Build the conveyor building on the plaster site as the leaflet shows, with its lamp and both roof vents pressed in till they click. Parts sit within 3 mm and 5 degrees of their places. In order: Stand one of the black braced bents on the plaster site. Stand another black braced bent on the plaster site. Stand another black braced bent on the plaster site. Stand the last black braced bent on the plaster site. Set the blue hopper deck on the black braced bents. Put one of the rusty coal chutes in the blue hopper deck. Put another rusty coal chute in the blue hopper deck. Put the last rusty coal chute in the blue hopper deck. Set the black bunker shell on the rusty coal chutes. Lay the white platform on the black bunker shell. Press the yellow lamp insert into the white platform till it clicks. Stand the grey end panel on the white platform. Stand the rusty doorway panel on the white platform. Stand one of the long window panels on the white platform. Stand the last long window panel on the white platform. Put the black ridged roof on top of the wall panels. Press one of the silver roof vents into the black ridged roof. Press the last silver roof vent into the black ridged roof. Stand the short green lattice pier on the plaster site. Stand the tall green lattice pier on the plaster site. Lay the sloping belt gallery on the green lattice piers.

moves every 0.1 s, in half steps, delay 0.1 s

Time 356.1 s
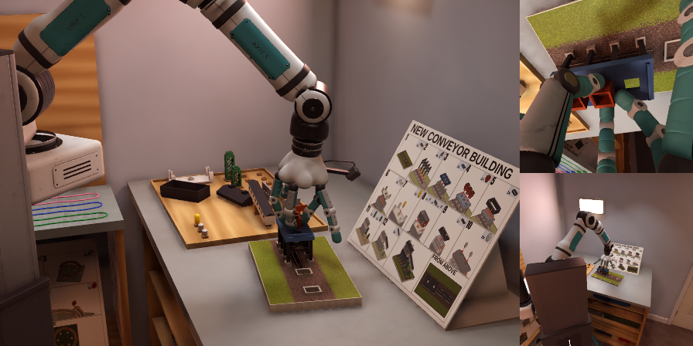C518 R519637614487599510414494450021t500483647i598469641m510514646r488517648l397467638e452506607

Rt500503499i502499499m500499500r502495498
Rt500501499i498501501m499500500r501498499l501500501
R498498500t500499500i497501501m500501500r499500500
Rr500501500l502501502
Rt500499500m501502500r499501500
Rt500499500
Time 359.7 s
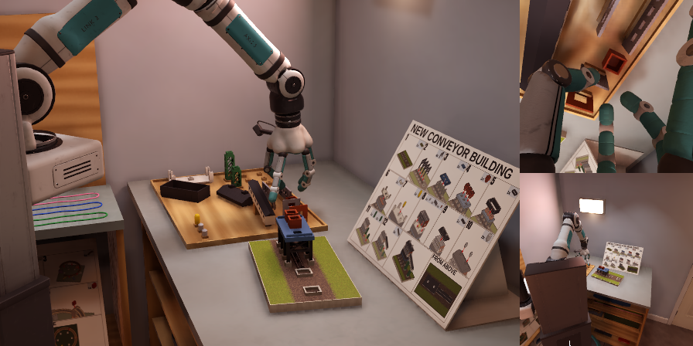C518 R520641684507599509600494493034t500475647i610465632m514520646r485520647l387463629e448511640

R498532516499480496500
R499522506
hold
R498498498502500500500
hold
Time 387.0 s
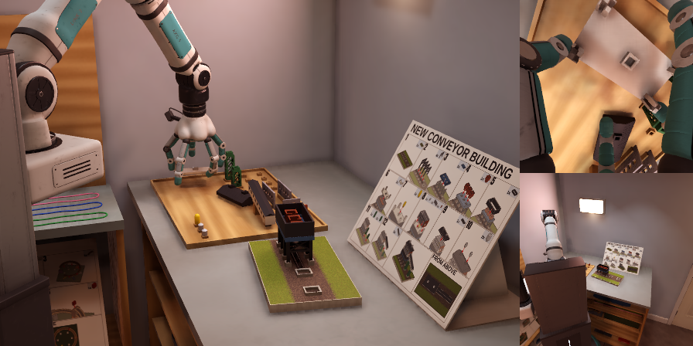C518 R459642729498599513599504485103t500436647i589471645m537556646r472539645l411471645e422508663

R548458388498544498500
R549462381498546498500
R550464379498546498500
R550468377497548496500
R550470377497548496500
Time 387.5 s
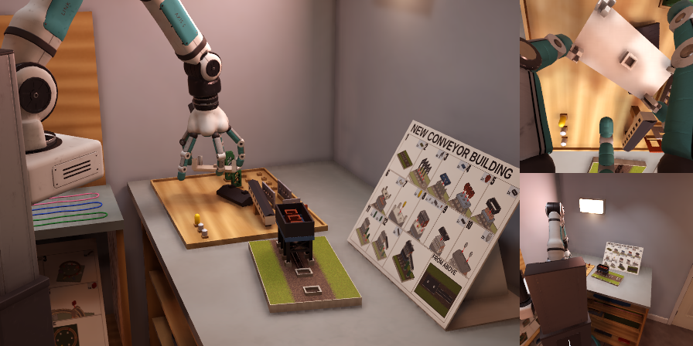C518 R472632699505599511585502447103t500436647i589471645m538555646r472539645l411471645e422495645

R550472377499548496500
R550474377499548496500
R550476377501548496500m494481499
R552478377501548496500
R552480375501548496500
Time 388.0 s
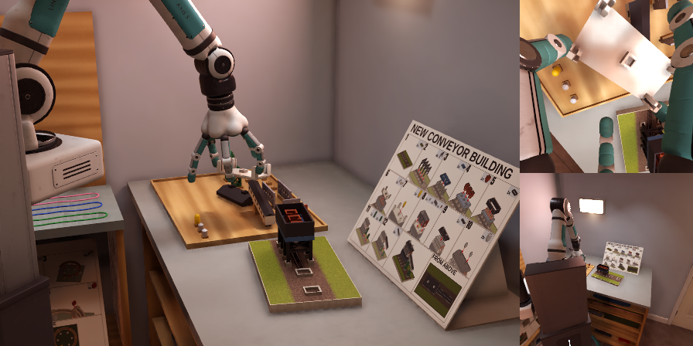C518 R485626667512599509554501416103t500436647i589471645m538555646r472539645l411471645e421487628

R550482375503548495500
R550484375503548495500m492480499
R552486377503548493500
R551490383505546493500
R546494390505542495500
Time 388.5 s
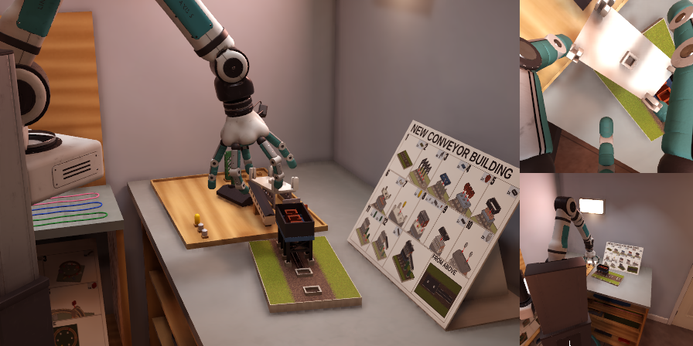C518 R499622635519598506513503401104t500436647i589471645m539555646r472539645l411471645e420485616

R536500407503536495500
R529504427501528496500
R519514453501518496500
R512522474502510498500
R502520490
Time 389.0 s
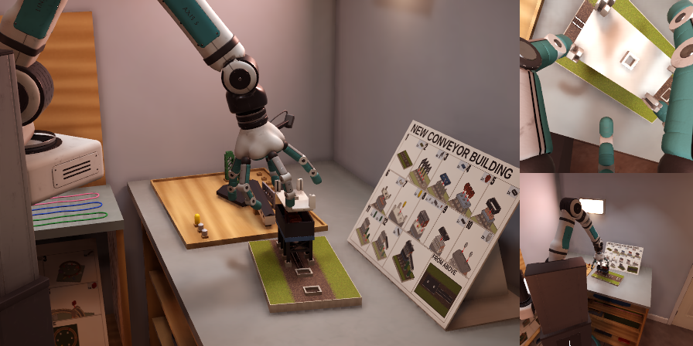C518 R507623615524597504488507401104t500436647i589471645m539555646r472539645l411471645e424486609

hold
R498500500
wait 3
R498498500
R496498501
hold
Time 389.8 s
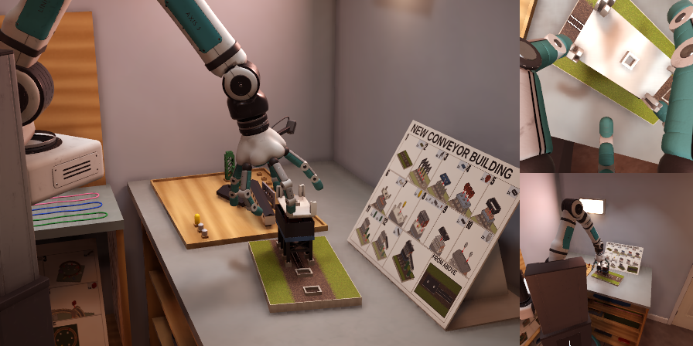C518 R508625614524597504487507401104t500436647i589471645m539555646r472539645l411471645e426487609

hold
hold
R498502500500502498500
R496506499m491481499
R496508499499502496500
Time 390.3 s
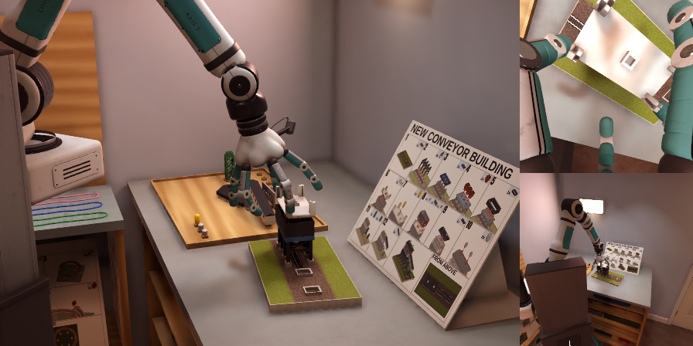C518 R507626615524597504486507401104t500436647i589471645m539555646r472539645l411471645e426487609

R496508501501504496500
R496510501
R498510500500500498500
R498508498
R498508498
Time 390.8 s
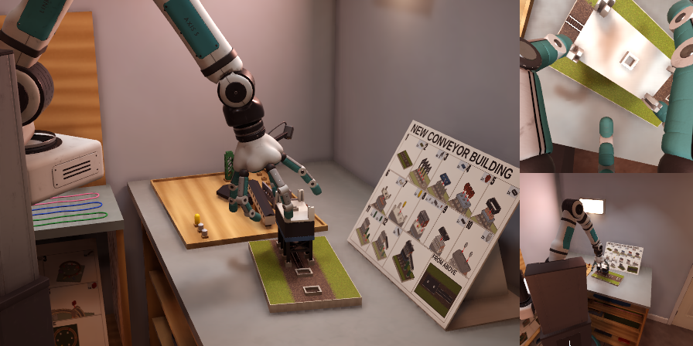C518 R507629615527596503485508401103t500436647i589471645m539555646r472539645l411471645e428488609

hold
R500502498
hold
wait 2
R498500500t500507500m496490500
Rt500501500m500500501
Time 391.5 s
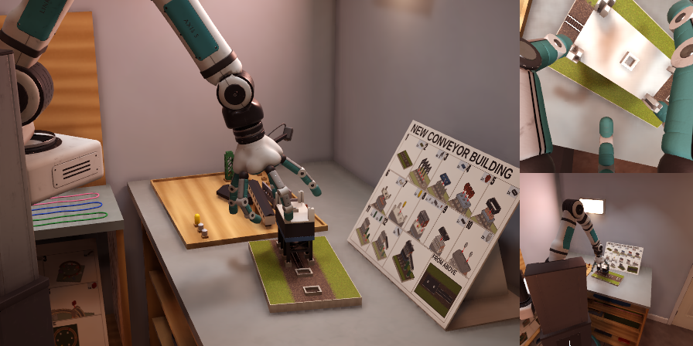C518 R507629614527596504485508401103t500436647i589471645m539555646r472539645l411471645e428488609

R498498498t500499500m500501500r500501500
R500498498r499501500
Rt500499500m501500500r499502500
R500498500t500499500m501500500r498502500
R498486500t500495500i502500499m503503500r497505500l498500499
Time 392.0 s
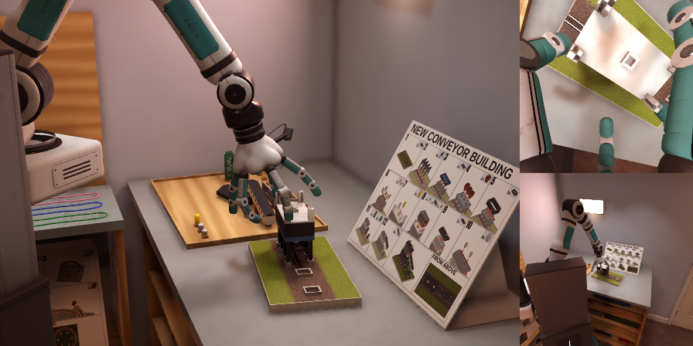C518 R507629614527596503485508401107t500434647i589471645m539557646r472539645l411471645e428488609

R498474500t500488500i512496493m505505500r493510501l488496494
R498464500i513496492m504504500r491512501l487496492
R498460498t500493500i513496492m502501500r491512501l487496492
R500472498t500499500i511496492m500499500r492511500l489496492
Ri509497494r494508500l490496492
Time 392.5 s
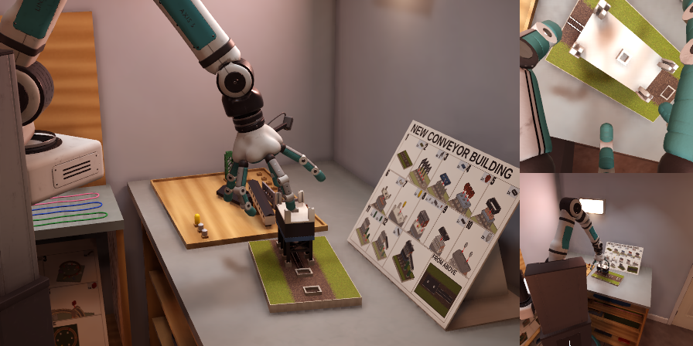C518 R507623614527596503485508401129t500422647i601467638m544561646r463552647l399467638e423486608

Rt500502500i507497494m499499500l493497494
Rt500502500i505498496l496499496
R496498503t500505500i503499497m499498500r501498500
R489498510500498500500t500507500m497496500r503495500
R481496519498494502500t500510500m495493500r505493500
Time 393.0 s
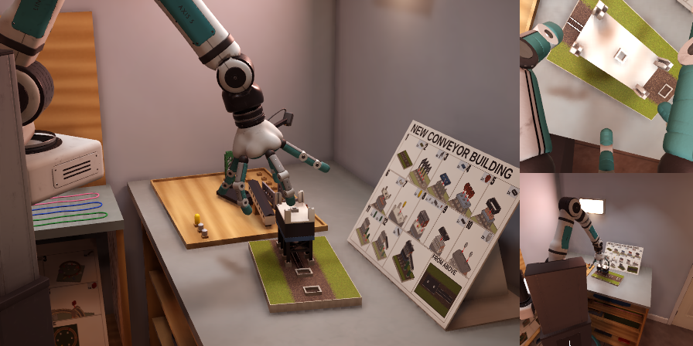C518 R507621615527596503485508401132t500425647i611464631m543560646r457559647l390464632e422485608

R478498526497492505500t500510500m494491500r506491500
R478502528497494505500t500508500m493491500r507491500
R478506528499494504500t500506500m493491500r507491500
R478506528499494504500t500505500m493490500r507491500
R478506526499494504500t500506500m493490500r507490500
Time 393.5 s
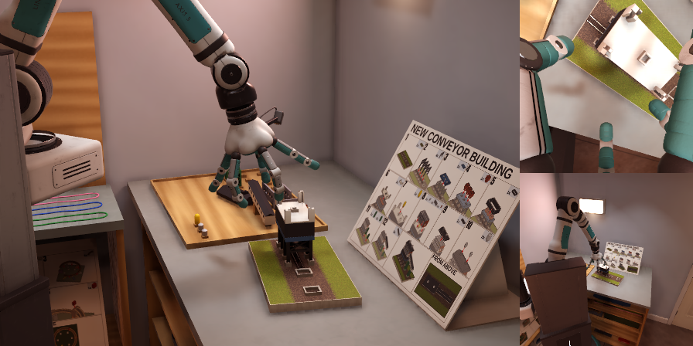C518 R501622621523597503490505401104t500438647i611464631m535549646r466547647l391465632e420484611

R478506526499492504500t500507500m493490500r507490500
R478506526499492504500t500508500m493490500r507490500
R478508526499494504500t500509500m493491500r507490500
R476508526498494502500t500510500m493491500r507490500
R476508526499494504500t500511500m493491500r507490500
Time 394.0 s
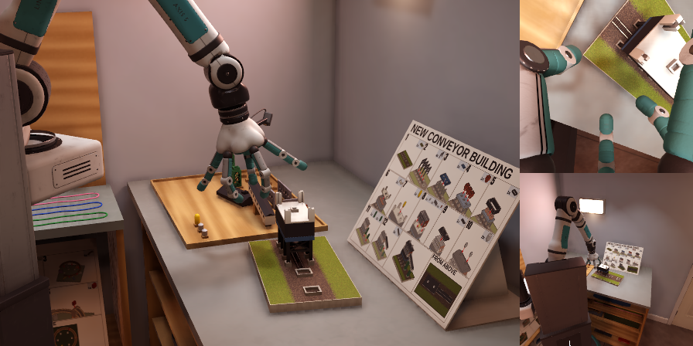C518 R495624629519598502497503400071t500450647i611464631m524533646r477532647l391465632e419484614

R478508526499494504500t500511500m493490500r507490500
R480510525499494504500t500511500m493490500r507490500
R478508526499492504500t500511500m493490500r507490500
R477508524501492504500t500511500m493490500r504495500
R477508524501494504500t500511500m497496500r504495500
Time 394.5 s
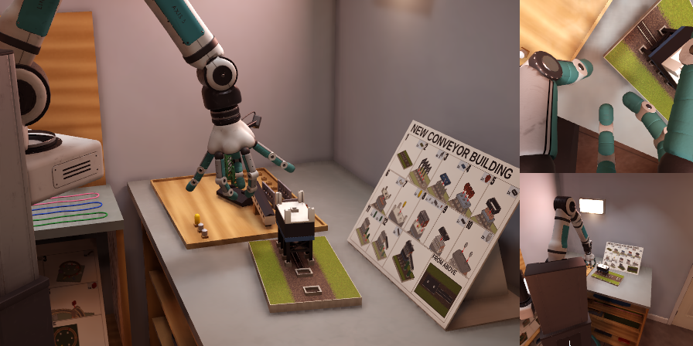C518 R490627635516599502502501400041t500465647i611464631m515521647r486519647l391465632e419485616

R478510526499494504500t500511499m497496499r503497499
R478510526499494504500t500505499r501498499
R480510525498494502500t500506497i500500499m495493497r505494497l498499498
R479510523498494502500t500501500i501500498m500499500r500499500l497499497
R477510524501492504500t500503501m500500501
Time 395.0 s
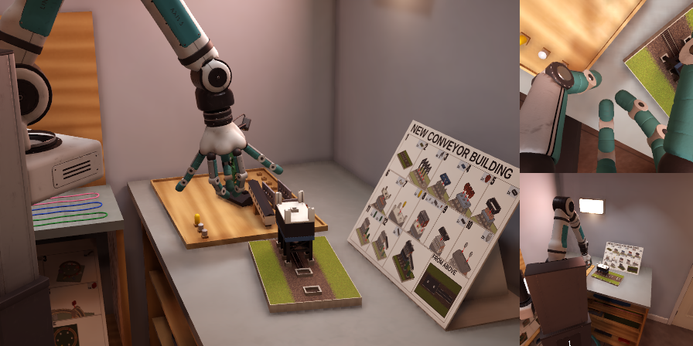C518 R484629642513599501508500400022t500478646i611464631m510514646r490514646l391465632e420485619

R478510526501492504500
R480510525499494504500t500502499m499499499r501499499
R480510525499494504500t500509495i502499498m495493496r505493496l499500499
R479510523501494504500t500501500i504499496m500501500r500501500l496499496
R477512524501494504500m501502501l496499496
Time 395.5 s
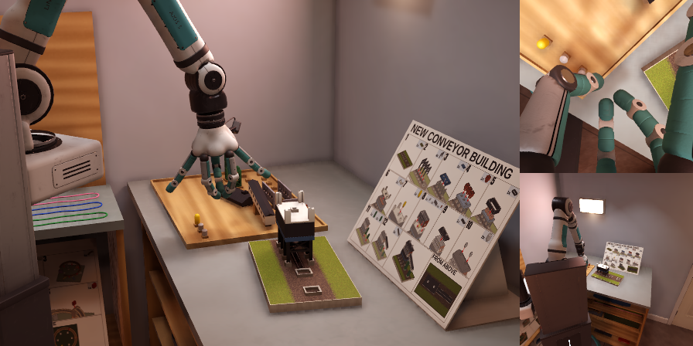C518 R478632649509600501514499401015t500483645i608465633m509512645r491512645l391465633e421486623

R477512524499494504500i504499496l496499496
R479512523499494504500t500499501
R479512523501494504500
R479512523501492504500i506498494
R479512523501492504500
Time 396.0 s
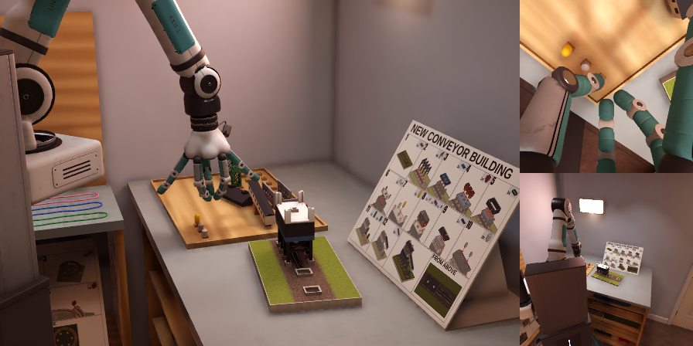C518 R473636656506600500520499402018t500483647i608465633m510514646r490514646l391465633e422488627

R479514523501494504500i504499496
R479514521501494504500i504499496
R479516521501494504500
R481516521501494504500i504498496
R483518521498494502500
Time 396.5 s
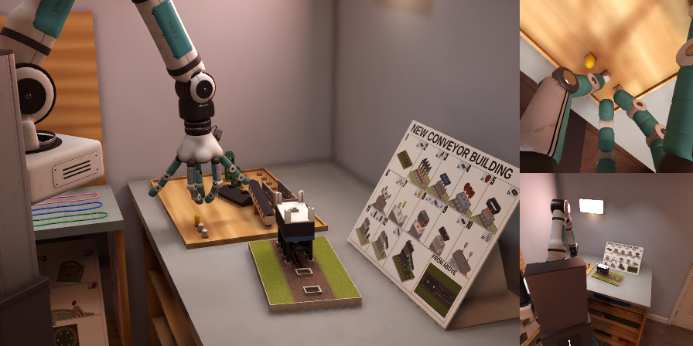C518 R467640662502600500526500403018t500483647i610465632m510514646r490514646l391465633e423490632

R485522519500496502500
R488526514500498502500
R493528505500498502500
R496518501
hold
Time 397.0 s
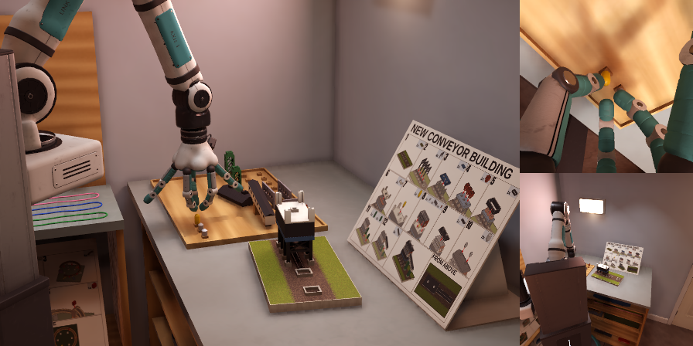C518 R464647667500600500529500404018t500483647i611464630m510514646r490514646l391465633e427494638

hold
hold
hold
R500512498
R500526498
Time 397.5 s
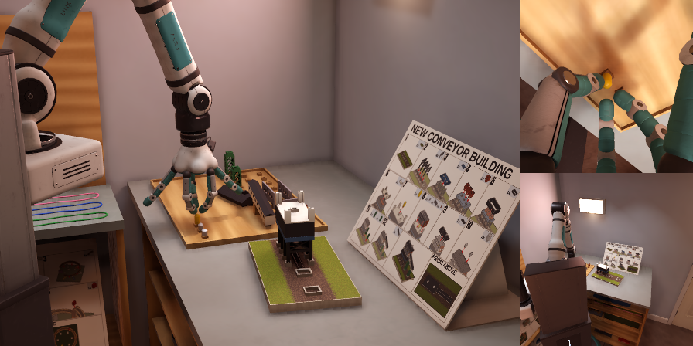C518 R464648667500600500530500404018t500483647i611464630m510514646r490514646l391465633e427494638

R499528496
R500522498
R500512498
hold
hold
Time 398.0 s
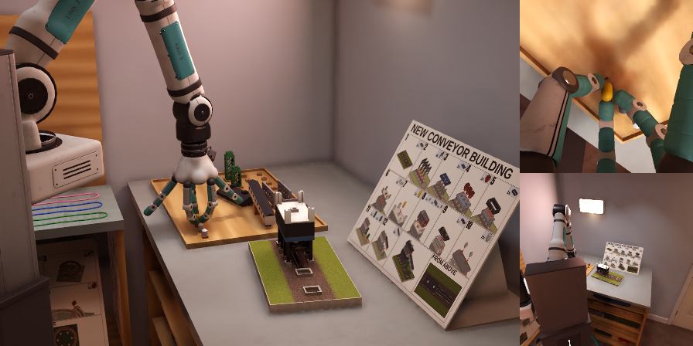C518 R464654667500600500530500404018t500483647i611464630m510514646r490514646l391465633e431498641

hold
Rt500503500i501500499m499498500r501498500l496498496
Rt500505500m498497500r502497500
Rt500505500
Rt500505500m497496500r503496500
Rt500505500r503496500
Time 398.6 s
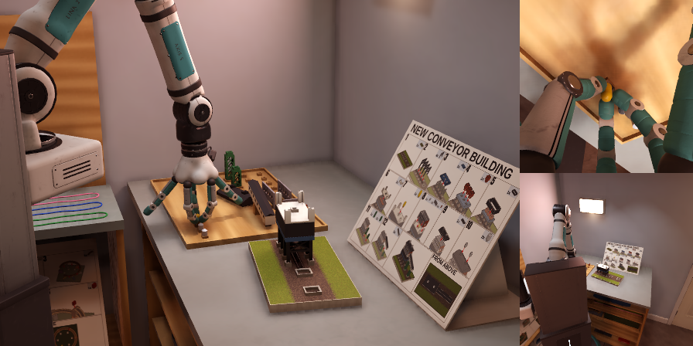C518 R464653667500600500530500404012t500487647i610464632m508511646r491512646l390464632e431498641

Rt500503498m499499499r501498499
Rt500508495i500500499m496495496r504495496l499500499
Rt500513490i497501502m493490492r507491492l502501502
R500496498t500515491i495502504m492489492r508489492l505502505
R498490498i495502504l506502505
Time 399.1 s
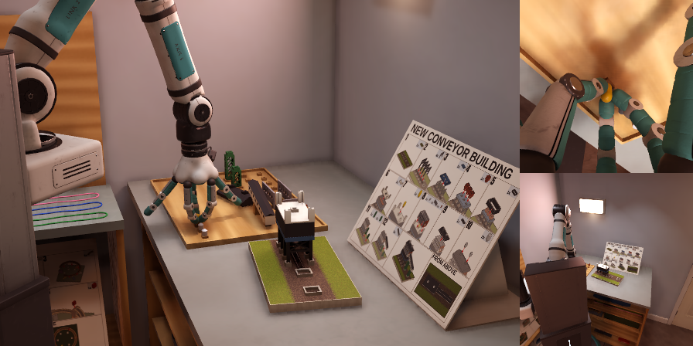C518 R464653667500600500530500404008t500489646i606466635m507510646r493511646l392465633e431498641

R498484498i497501502l506502505
R500480498i499500501l505502504
R500482498
hold
Ri501500499l502500501
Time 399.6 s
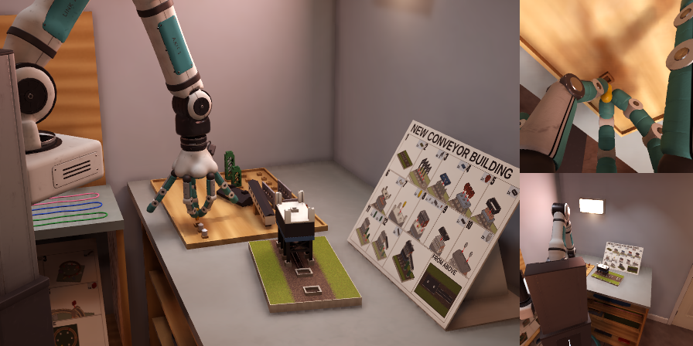C518 R463650667500600500530500404008t500489646i600467640m507510646r493511646l399467639e429495639

hold
hold
Rl502501501
Ri503499498l503501502
R502498498
Rl503501502
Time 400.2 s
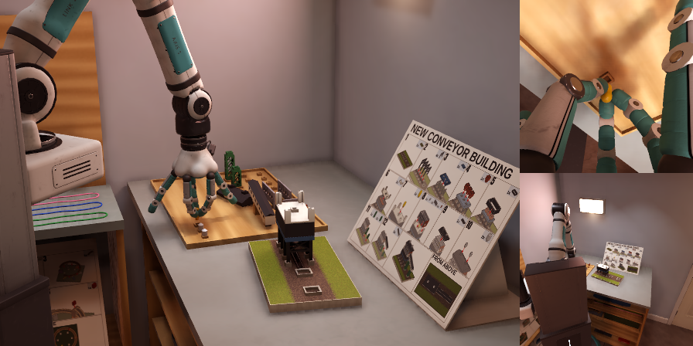C518 R464650667500600500530500404008t500489646i596469642m507510646r493511646l403468641e429496639

hold
hold
R505476491
R514454484500502500500
R528440469
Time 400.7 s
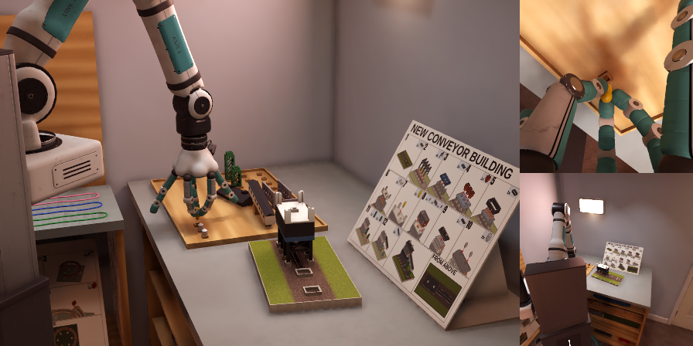C518 R464648666500600500530500404008t500489646i598468642m507510646r493511646l405469643e428495638

R544438457500504500500
R560436442500504500500
R572436430500506500500
R580440425500506500500
R581444423498506500500
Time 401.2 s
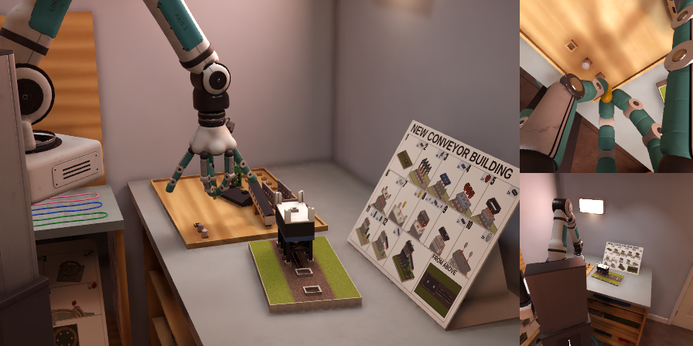C518 R477632654500600501526501403008t500489646i598468642m507510646r493511646l405469643e423488625

R583452421498506498500
R585456418498508498500
R587462418498508500500
R587468418500506500500
R579480423500506498500
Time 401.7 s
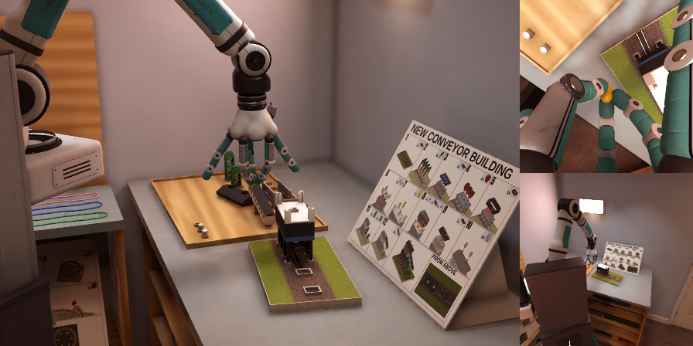C518 R500619633500600500520500402008t500489646i598468642m507510646r493511646l405469643e427488616

R571490433498506498500
R555504447498504498500
R541518461
R521528479500502498500
R507528491
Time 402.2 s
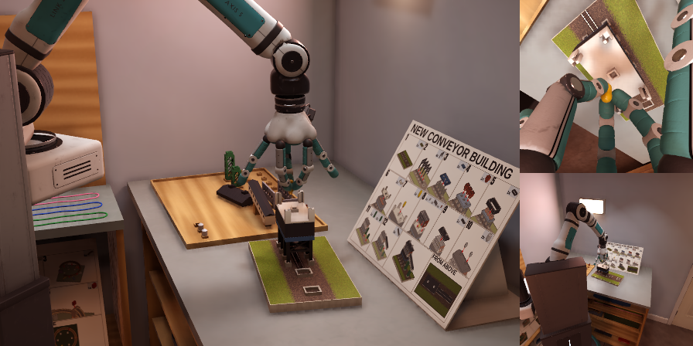C518 R517619617500600500516500401008t500489646i598468642m507510646r493511646l405469643e437493610

R500518498
hold
hold
hold
Rt500513492m491491493r508488492
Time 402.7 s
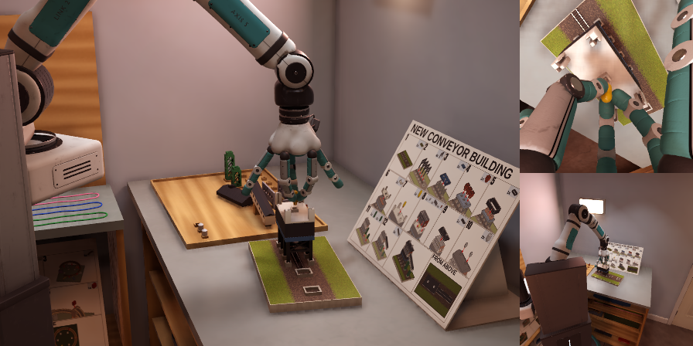C518 R518623616501600500515500401008t500489646i598468642m507510646r493511646l405469643e439495610

hold
R496498501
hold
hold
R498498500
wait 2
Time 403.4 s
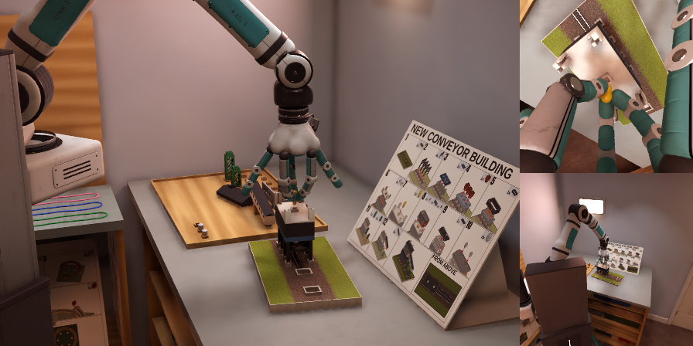C518 R518623616501600500515500401008t500489646i598468642m507510646r492511646l405469643e439495610

R498502500
R498508500498500498500
R498510500
R498508500
R498508498
R498508498
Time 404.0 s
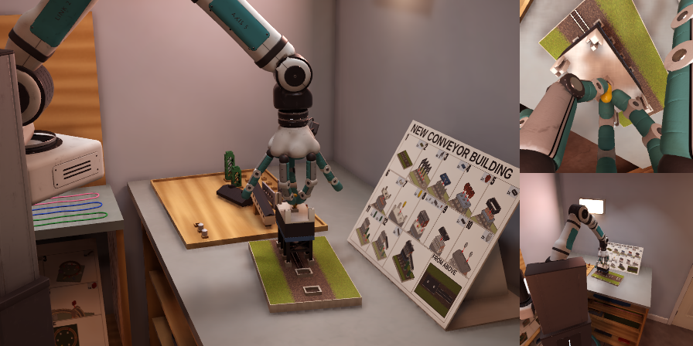C518 R518625616502600499515499401008t500489646i598468642m507510646r492511646l405469643e440496611

hold
R498500500
hold
hold
Rm493490493
R498500498
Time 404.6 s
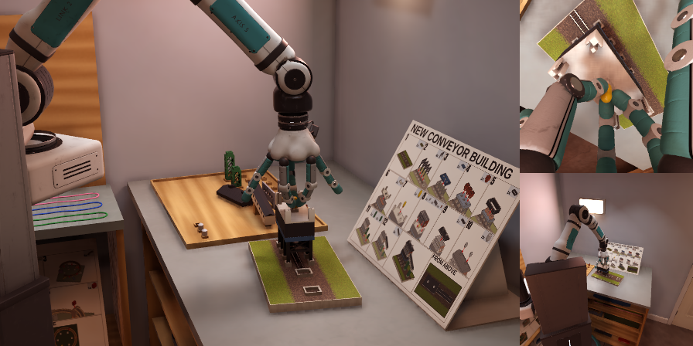C518 R518626616502600499515499401008t500489646i598468642m507510646r492511646l405469643e441496611

R498504498
R498508500
R498512500
R498514498
R498516498
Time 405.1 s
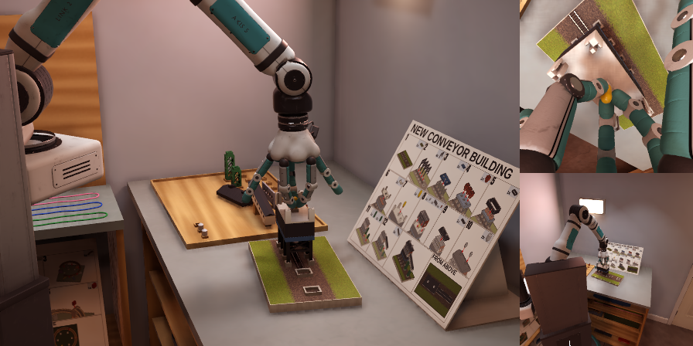C518 R518627616502600499515499401008t500490646i598468642m507510645r493510646l405469643e441496611

R498518500
hold
Rt500514491r507490493
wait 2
R498506500
R498496500
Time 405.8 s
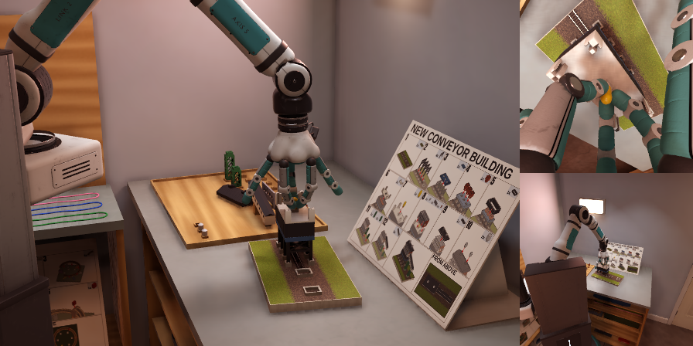C518 R518627616502600499515499401008t500490645i598468642m507510645r492511645l405469643e441497611

R498494500
R498490498
hold
hold
hold
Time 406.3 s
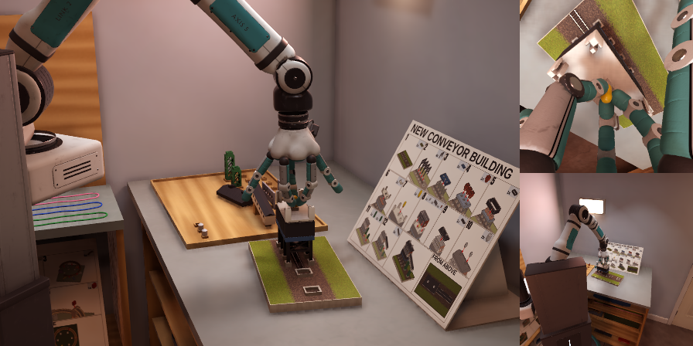C518 R518626616502600499515499401008t500490646i598468642m507510646r492511646l405469643e440496611

R498502500
R498504500
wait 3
Rt500507496i501500499m496495497r504494497
R498498500t500501500i501500500m500499500r500499500
Rt500499500m500501500r500501500
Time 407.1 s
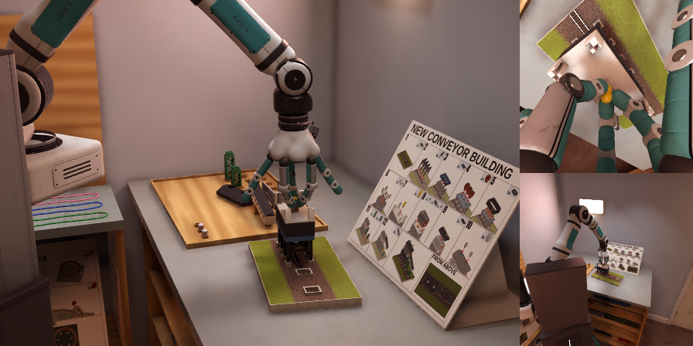C518 R518626616502600499515499401008t500490646i597469642m507510646r492511646l405469643e441496611

Rm500501499r500501499
Rt500499499m500501499r500501499
R498494500i499500501m501501499r499501499
R498478500t500498499i500500501m501502500r498501500
R498464498i499500501m501501500r499501500
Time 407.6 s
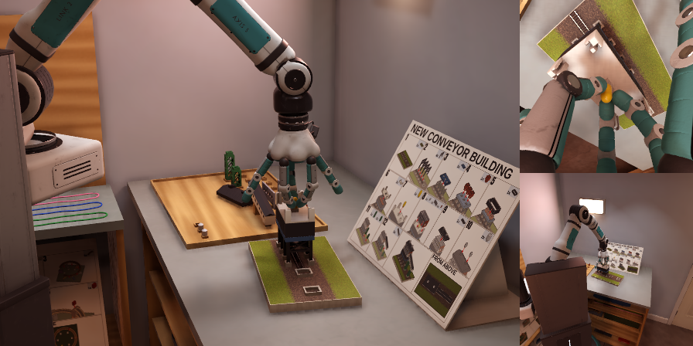C518 R518626616502600499515499401013t500487646i598469641m508512646r491513646l405469643e441496611

R498470498t500498500i503499498l497499498
Rt500498501i506498495m501500501l490497493
Rt500498501i512496491m501501501r500500501l490497493
Rt500498501i509497492l490497492
R498498500500498500500t500500501i512496490m500499501l489497491
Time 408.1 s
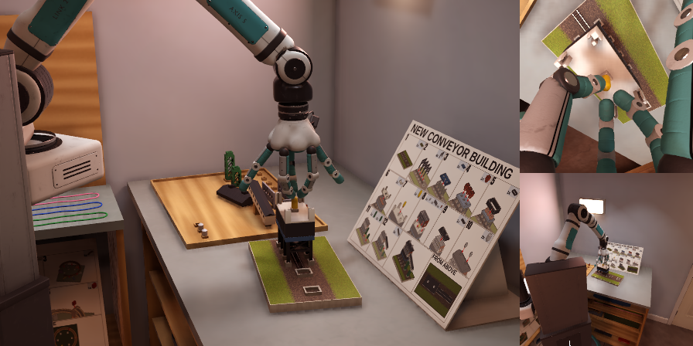C518 R518621616502600499515499401017t500484646i601467639m509513646r490514646l398467638e438494611

R497490507500488500500t500501500m500499500r500499500
R496482517500476502500t500506497i506498495m497495497r503496497l497499497
R498480525498464502500t500501499i503499497m499498499r501499499l498499498
R499486531498454502500t500500501m500500501r501499501
R497492535499448504500
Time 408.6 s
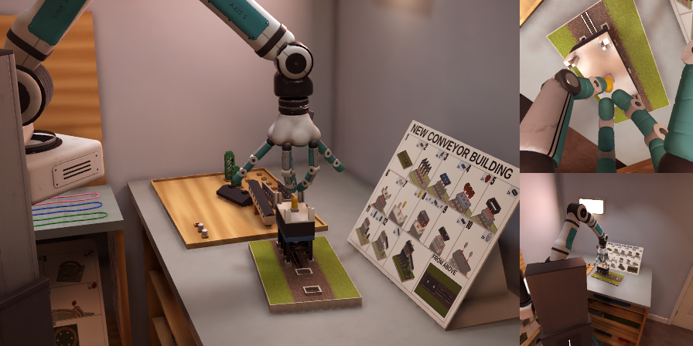C518 R518619619501600499531499405011t500487645i612464630m508511645r492512645l389464631e437494612

R498494537501444504500t500499501m500501501r500500501
R498496539501442504500
R498498539501442504500
R498500539501442504500
R498500537501442504500
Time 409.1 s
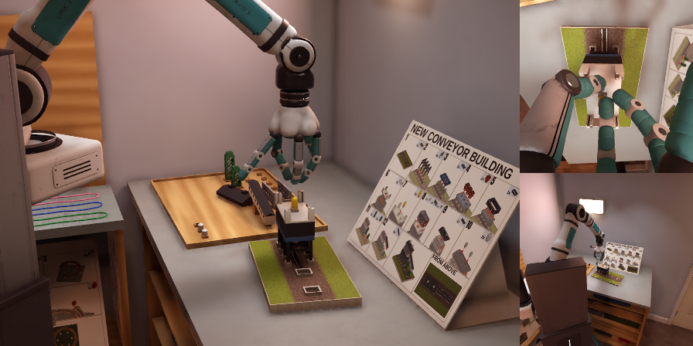C518 R518618629498600498574500433014t500485647i612464630m509513647r491512647l387463629e438495616

R496500537503442506500
R498500539503444506500
R498502539503444504500
R498506537503442504500
R498504537503442504500
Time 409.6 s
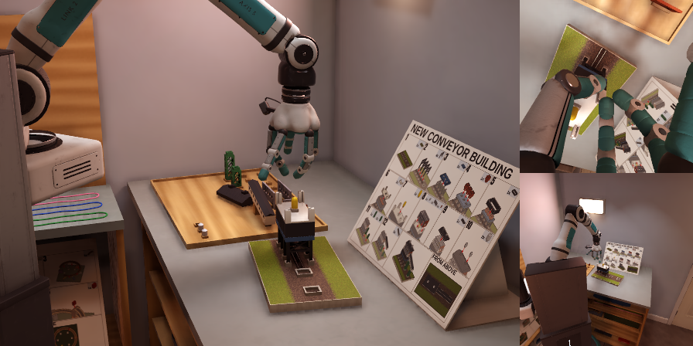C518 R518619641495600497599505485014t500485647i612464630m509513647r491512647l387463629e441498621

R498504537503442506500
R498506537503442506500
R498508539505442505500
R498508537505444505500
R496508537505444505500
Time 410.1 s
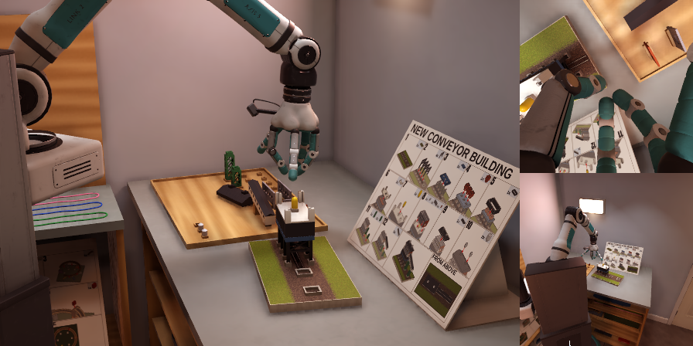C518 R518620650492600496594509533014t500485647i612464630m509513647r491512647l387463629e443501625

R498508539507442505500
R498510539507442505500
R498512537507442505500
R498514537505444505500
R498514539507444505500
